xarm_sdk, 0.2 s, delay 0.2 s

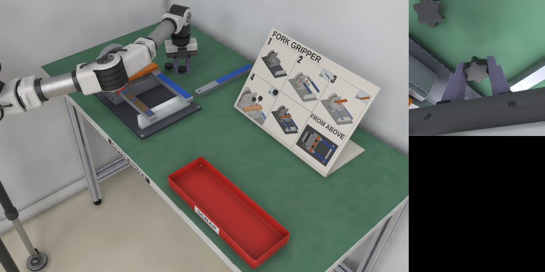R 881 131 40, 1 2 -100, 98 -22 1, 31. Base. Camera 438 -1140 949, 28 68 -68, 92 -38 0
arm.set_servo_cartesian([881.3, 131.2, 39.5, 179.4, -1.1, 77.4])
arm.set_gripper_position(237)
base.move(0.0, 0.0, 0.0)

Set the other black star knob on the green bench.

arm.set_servo_cartesian([882.9, 131.6, 6.0, 180.6, -0.4, 73.7])
arm.set_gripper_position(3)
base.move(0.0, -0.1, 0.0)
